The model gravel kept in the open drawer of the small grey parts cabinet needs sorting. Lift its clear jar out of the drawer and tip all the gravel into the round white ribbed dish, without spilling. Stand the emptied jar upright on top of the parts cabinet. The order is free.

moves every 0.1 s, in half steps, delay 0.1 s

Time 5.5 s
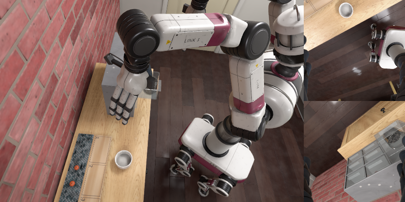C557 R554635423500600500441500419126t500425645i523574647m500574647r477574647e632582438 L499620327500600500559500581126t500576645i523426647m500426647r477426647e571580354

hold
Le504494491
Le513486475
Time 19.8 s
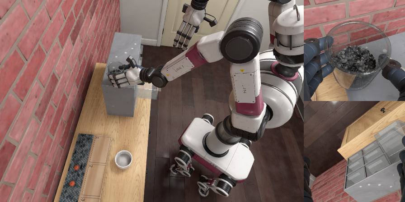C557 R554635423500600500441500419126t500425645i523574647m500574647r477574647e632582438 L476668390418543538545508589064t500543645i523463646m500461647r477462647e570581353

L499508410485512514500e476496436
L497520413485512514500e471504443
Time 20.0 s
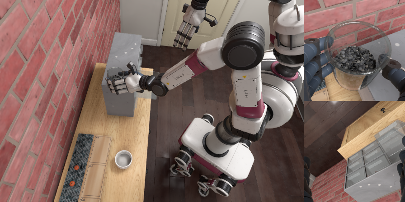C557 R554635423500600500441500419126t500425645i523574647m500574647r477574647e632582438 L476668381418541540549515586064t500543645i523463646m500462647r477462647e568579346

L498530416483512514500
L499540420483512514500
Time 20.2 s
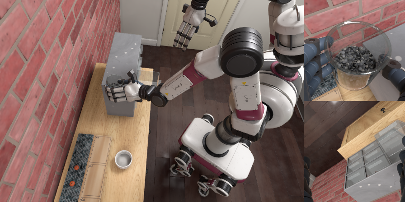C557 R554635423500600500441500419126t500425645i523574647m500574647r477574647e632582438 L475670372418539541552522582064t500543645i523464646m500462647r477462647e565580339

L499548422483512514500
L500556426481512514500
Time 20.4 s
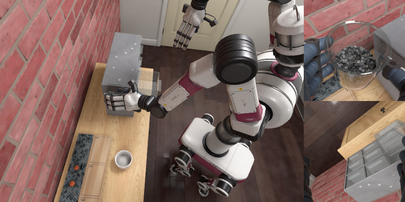C557 R554635423500600500441500419126t500425645i523574647m500574647r477574647e632582438 L475675363418537543554531578064t500543645i523464646m500462647r477462647e561582334

L499560431481512516500
L500562434481512516500
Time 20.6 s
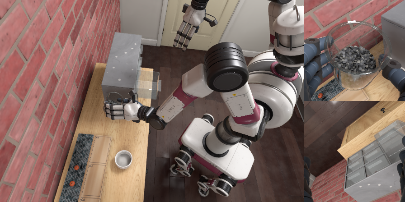C557 R554635423500600500441500419126t500425645i523574647m500574647r477574647e632582438 L475681355418536544556539573064t500543645i523464646m500462647r477462647e555585331

L500564434479512517500e435558485
L500566436479512517500e436566487
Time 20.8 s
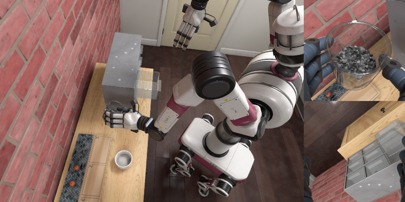C557 R554635423500600500441500419126t500425645i523574647m500574647r477574647e632582438 L475688349418534546557548567064t500543645i523464646m500462647r477462647e548591328

L501568438479512517500e438572481
L499570439479510517500e442578478
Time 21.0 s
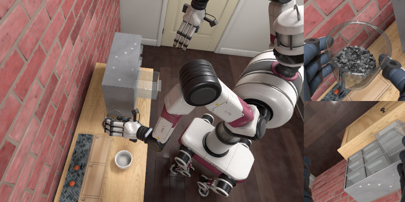C557 R554635423500600500441500419126t500425645i523574647m500574647r477574647e632582438 L476695342418532547556556561064t500543645i523464646m500462647r477462647e541597327

L499570439480510519500e445582475
L501570440480512519500
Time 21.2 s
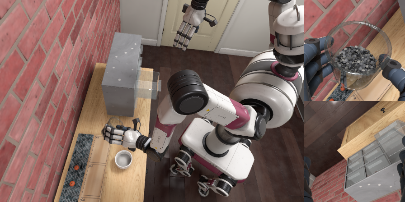C557 R554635423500600500441500419126t500425645i523574647m500574647r477574647e632582438 L475704334417530548554566552064t500543645i523464646m500462647r477462647e532610323

L501568438480512519500
L501568440480510519500
